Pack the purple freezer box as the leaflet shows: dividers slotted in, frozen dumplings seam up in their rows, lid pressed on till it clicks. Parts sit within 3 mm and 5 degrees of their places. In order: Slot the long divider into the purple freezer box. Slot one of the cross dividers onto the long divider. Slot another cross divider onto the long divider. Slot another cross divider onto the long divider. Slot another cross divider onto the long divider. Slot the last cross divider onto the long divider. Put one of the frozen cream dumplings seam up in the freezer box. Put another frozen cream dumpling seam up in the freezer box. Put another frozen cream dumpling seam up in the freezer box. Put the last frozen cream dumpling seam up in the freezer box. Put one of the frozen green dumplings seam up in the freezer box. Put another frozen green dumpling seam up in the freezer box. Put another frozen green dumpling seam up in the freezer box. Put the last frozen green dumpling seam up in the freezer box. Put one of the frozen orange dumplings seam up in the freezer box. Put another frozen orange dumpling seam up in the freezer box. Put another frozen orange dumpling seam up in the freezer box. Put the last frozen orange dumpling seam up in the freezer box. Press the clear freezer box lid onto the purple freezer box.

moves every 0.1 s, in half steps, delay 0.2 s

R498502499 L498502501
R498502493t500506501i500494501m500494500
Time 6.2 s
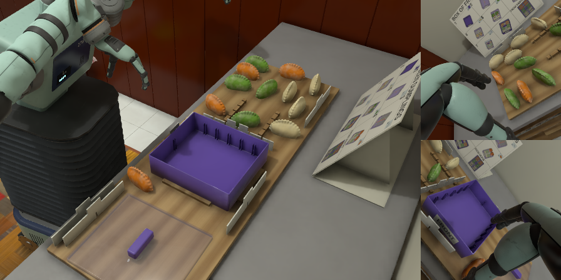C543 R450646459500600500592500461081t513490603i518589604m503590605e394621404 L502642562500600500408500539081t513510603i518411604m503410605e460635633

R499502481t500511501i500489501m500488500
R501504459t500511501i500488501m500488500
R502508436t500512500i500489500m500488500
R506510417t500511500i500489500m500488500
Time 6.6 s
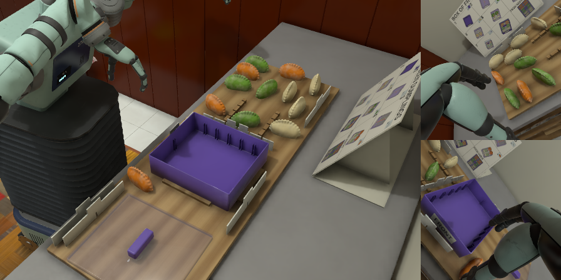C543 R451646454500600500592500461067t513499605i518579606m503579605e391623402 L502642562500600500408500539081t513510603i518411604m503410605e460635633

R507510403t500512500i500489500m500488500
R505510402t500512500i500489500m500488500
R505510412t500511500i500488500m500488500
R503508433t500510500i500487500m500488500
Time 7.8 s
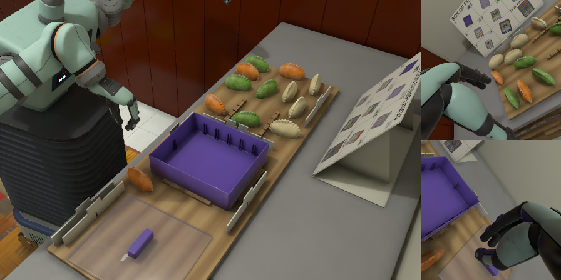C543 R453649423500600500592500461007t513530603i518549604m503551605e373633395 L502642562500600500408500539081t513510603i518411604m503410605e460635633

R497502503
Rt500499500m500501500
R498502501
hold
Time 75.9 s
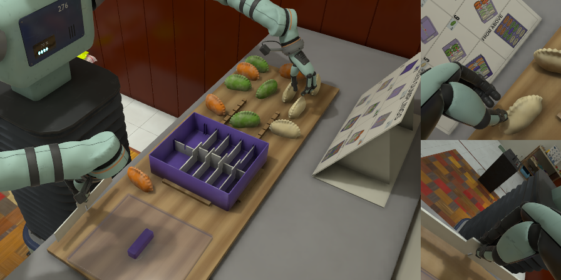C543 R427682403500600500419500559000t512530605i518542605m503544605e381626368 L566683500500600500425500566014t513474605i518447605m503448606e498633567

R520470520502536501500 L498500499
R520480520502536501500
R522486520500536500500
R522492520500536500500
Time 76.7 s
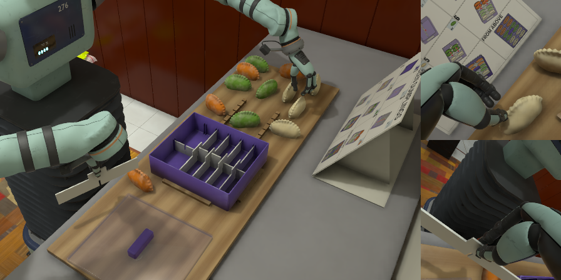C543 R437673411500600499461500592000t512530605i518542605m503544605e381622368 L566683499500600500425500566014t513474605i518447605m503448606e498633567

R522502520502536499500
R520502520501538498500
R520502520501538498500
R519502522501536498500
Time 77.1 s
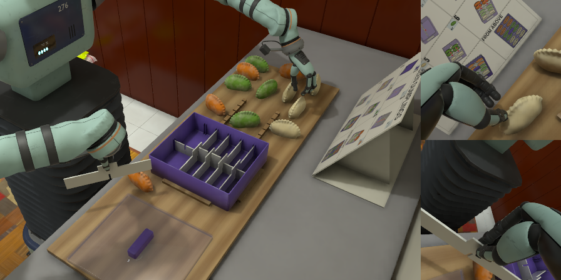C543 R443672416500600500492500600000t512530605i518542605m503544605e381624368 L566683499500600500424500566014t513474605i518447605m503448606e498633567

R519502522500536500500
R521500522500536500500
R522500520501538498500
R520502520501538498500e499488498
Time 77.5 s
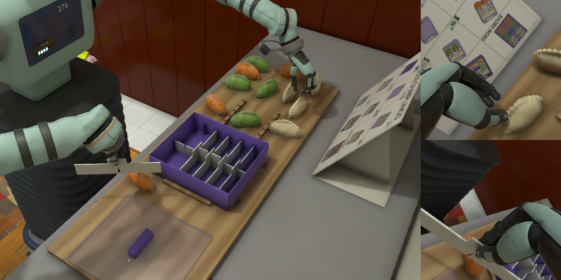C543 R448672421499600500520500598000t512530605i518542605m503544605e380624368 L566683499500600500424500566014t513474605i518447605m503448606e498633567

R520502520500536500500e504490499
R521500522500536500500
R521500522501536498500
R521500522501536498500
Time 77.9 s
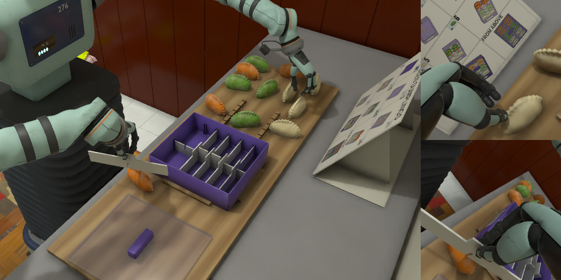C543 R452673425499600500544500590000t512530605i518542605m503544605e382623368 L566683499500600500424500566014t513474605i518447605m503448606e498633567

R520502520500538500500
R520502520500538500500
R519500522501536498500
R521500522499536498500
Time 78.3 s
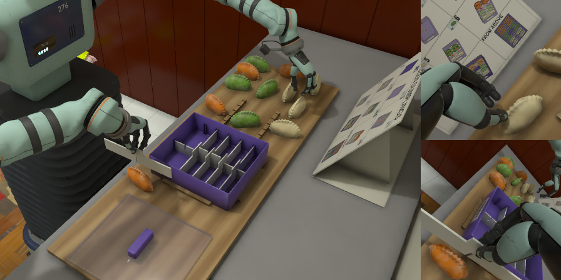C543 R458673430499600500570500572000t512530605i518542605m503544605e385621369 L566683499500600500424500566014t513474605i518447605m503448606e498633567

R521502522498538499500
R522500520500538500500
R520500520500538500500
R519500522500538500500
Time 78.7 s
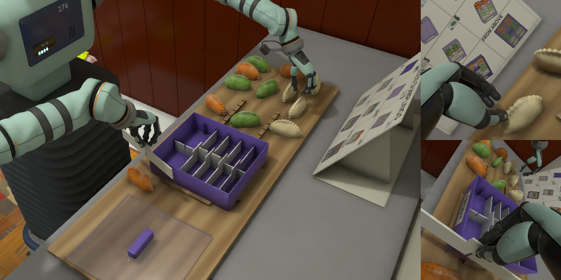C543 R463672434499600500587501549000t512530605i518542605m503544605e391621371 L566683499500600500424500566014t513474605i518447605m503448606e498633567

R521502522500536500500
R521502522500536500500
R520500520501538498500
R520500520501538498500
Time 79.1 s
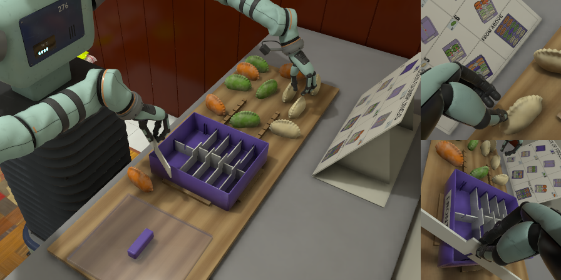C543 R468673438498600500596502527000t512530605i518542605m503544605e399622374 L566683499500600500424500566014t513474605i518447605m503448606e498633567

R521502522500538500500
R521502522500538500500
R519502522500536500500
R520502520498536499500
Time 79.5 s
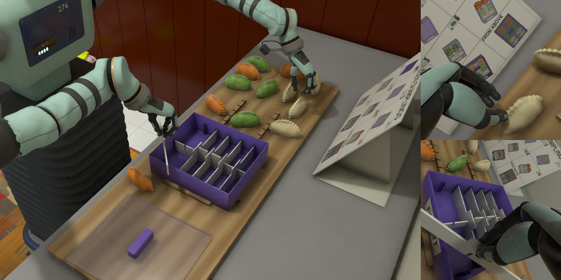C543 R473673443499600501600501498000t512530605i518542605m503544605e409623380 L566683499500600500424500566014t513474605i518447605m503448606e498633567

R520502520498538499500
R519502522500538500500
R521502522500536500500
R522502520500536500500
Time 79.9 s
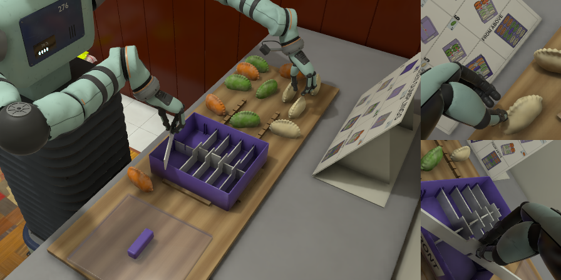C543 R478673448498600501594502467000t512530605i518542605m503544605e419621389 L566683500500600500424500566014t513474605i518447605m503448606e498633567

R520504520500536500500
R518502519498534499500
R510502511498522499500
R501500502
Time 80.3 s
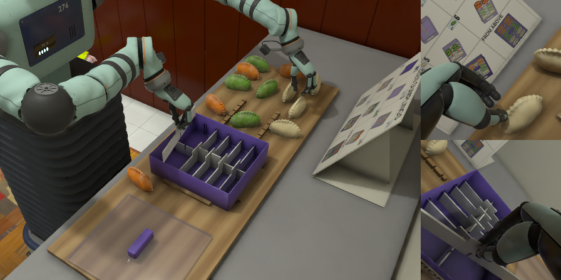C543 R483673452498600501584502445000t512530605i518542605m503544605e428618399 L566683500500600500424500566014t513474605i518447605m503448606e498633567

hold
R496500499
hold
hold
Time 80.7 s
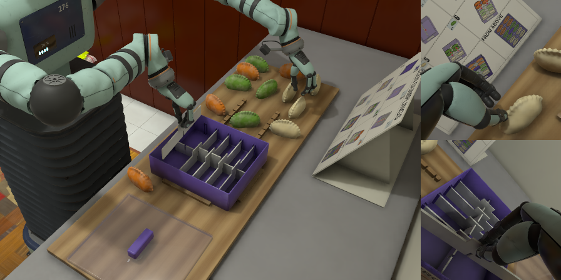C543 R483673452498600501582502443000t512530605i518542605m503544605e429617401 L566683499500600500425500566014t513474605i518447605m503448606e498633567

R503502505500508500500
R506504508500514500500
R505502505500510500500
hold
hold
